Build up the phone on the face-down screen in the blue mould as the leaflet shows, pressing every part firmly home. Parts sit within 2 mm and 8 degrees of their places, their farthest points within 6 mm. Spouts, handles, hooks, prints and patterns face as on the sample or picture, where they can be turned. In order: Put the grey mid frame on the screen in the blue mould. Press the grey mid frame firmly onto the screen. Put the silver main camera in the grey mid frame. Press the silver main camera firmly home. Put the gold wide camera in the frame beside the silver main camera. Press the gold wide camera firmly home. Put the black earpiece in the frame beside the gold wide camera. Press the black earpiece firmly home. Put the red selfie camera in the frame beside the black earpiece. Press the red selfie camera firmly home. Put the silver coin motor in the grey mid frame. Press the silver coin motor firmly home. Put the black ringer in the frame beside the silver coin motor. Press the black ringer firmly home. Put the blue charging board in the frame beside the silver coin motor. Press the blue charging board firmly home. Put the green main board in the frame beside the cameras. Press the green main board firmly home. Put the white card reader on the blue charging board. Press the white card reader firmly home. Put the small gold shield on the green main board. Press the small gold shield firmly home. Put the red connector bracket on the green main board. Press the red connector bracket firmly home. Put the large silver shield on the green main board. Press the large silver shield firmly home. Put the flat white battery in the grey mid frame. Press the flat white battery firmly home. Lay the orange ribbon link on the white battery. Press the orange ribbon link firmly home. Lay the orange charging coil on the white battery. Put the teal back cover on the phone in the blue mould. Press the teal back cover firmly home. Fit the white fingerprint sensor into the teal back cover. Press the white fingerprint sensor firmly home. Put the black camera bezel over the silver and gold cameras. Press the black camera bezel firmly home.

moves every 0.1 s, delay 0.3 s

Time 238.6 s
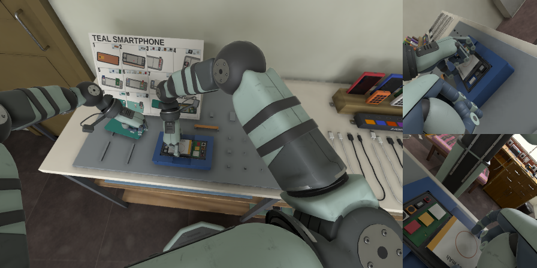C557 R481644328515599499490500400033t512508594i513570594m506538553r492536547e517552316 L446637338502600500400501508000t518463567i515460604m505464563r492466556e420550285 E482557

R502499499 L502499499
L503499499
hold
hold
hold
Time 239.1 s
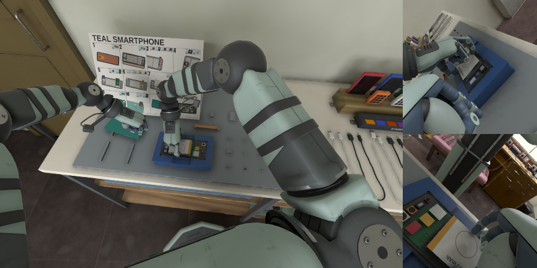C557 R481644328515599499490501400033t512508594i513570594m506538553r492536547e518552316 L447637338502600500400502508000t518463567i514460604m505464563r492466556e420550285 E482557

R501500499500501499500
R501501499500502499500
R501502499500502499500
R501503499
R501503499
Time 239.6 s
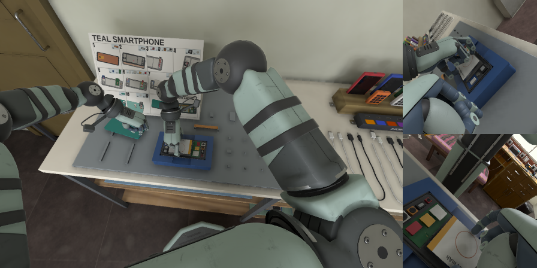C557 R482644328516599499490501401033t512508594i513570594m506538553r492536547e518552316 L447637338502600500400501508000t518463567i514460604m505464563r492466556e420550285 E482557

hold
R501500499
hold
hold
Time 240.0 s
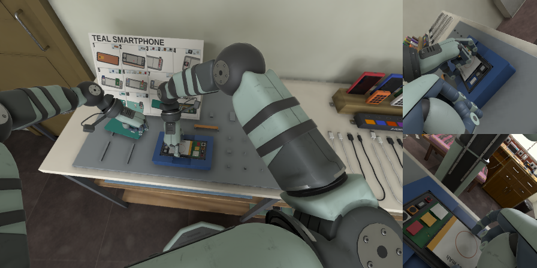C557 R482646328517599498488500401033t512508594i513570594m506538553r492536547e517553316 L447637338501600500400501508000t518463567i515460604m505464563r492466556e420550285 E482557

R501498499
R501497499
R501496499
hold
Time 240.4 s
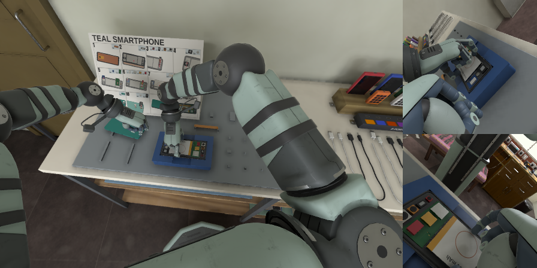C557 R482646328516599499488501401033t512508594i513570594m506538553r492536547e517553316 L447637338502600500400501508000t518463567i514460604m505464563r492466556e420550285 E482557

hold
hold
R500499499
R500500498500499500500
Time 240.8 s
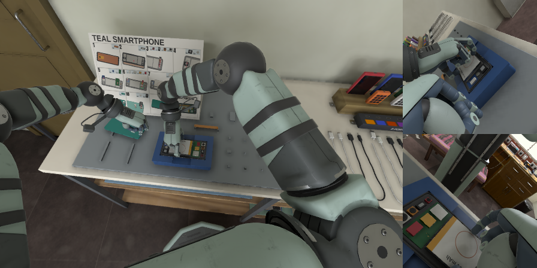C557 R482645328516599499488501401033t512508594i513570594m506538553r492536547e518553316 L447637338502600500400501508000t518463567i515460604m505464563r492466556e420550285 E482557

hold
R501501499
R501501499
R501501499
hold
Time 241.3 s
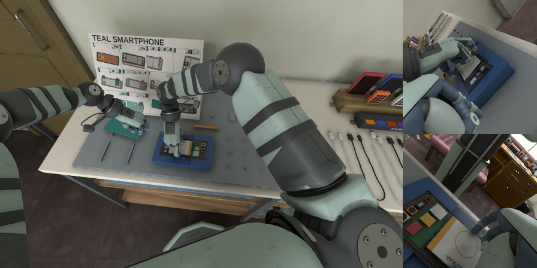C557 R481645328517599499489500401033t512508594i513570594m506538553r492536547e517553316 L447637338502600500400501508000t518463567i515460604m505464563r492466556e420550285 E482557

hold
hold
Rt501503500i500497500
Rt500501500i500500501
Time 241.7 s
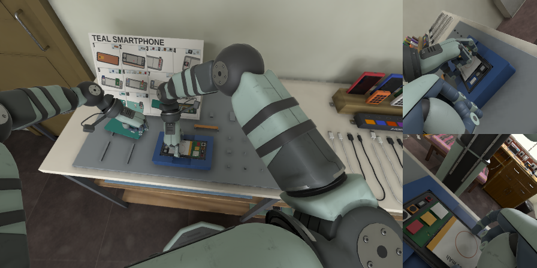C557 R481646328517599499489500401033t512508594i513570594m506538553r492536547e517554316 L447637338502600500400501508000t518463567i515460604m505464563r492466556e420550285 E482557

Rt500499501i500501501
hold
Ri500501501m500500501r500500501
Rt500499500i500501501m500499504r500499504
Ri500501500m500500505r500498505
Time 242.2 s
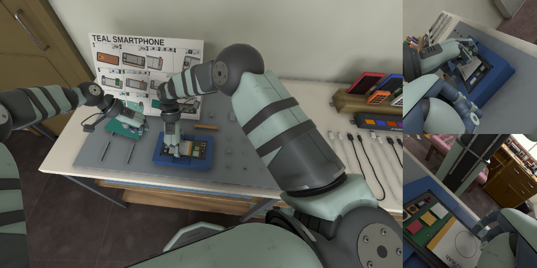C557 R481646328517599499489501401034t512508595i513571595m506538553r492536547e517553316 L447637338502600500400501508000t518463567i514460604m505464563r492466556e420550285 E482557

Rm500500505r500499504
R501498499t500499500m500499504r500499503
R501495499i500501500m500499503r500500503
R501494499m500500503
R501495499r500500502
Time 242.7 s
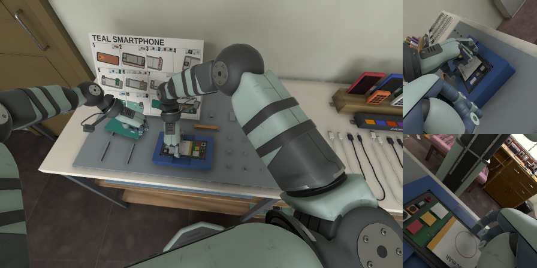C557 R481646328517599499489500401035t512507595i513572595m506537558r492534552e517553316 L447637338502600500400501508000t518463567i514460604m505464563r492466556e420550285 E482557

hold
hold
hold
R501496499500500501500
